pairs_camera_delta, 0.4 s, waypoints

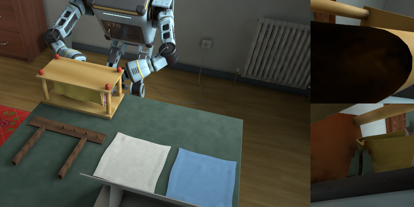R -445 -127 1423, -37 23 -90, -16 94 30, 4. L -258 -92 1389, -24 22 -95, 17 -95 -26, 4. Base. Camera 981, 7 -76 -65

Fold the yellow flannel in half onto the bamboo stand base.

R: position x=-1 y=+0 z=+1 rotation rx=-0.7 ry=-0.3 rz=-0.3 grip=-4 | L: position x=+1 y=+0 z=+0 rotation rx=+0.2 ry=+0.2 rz=+0.3 grip=-4 | base forward=+0 left=+0 turn_left=+0.0
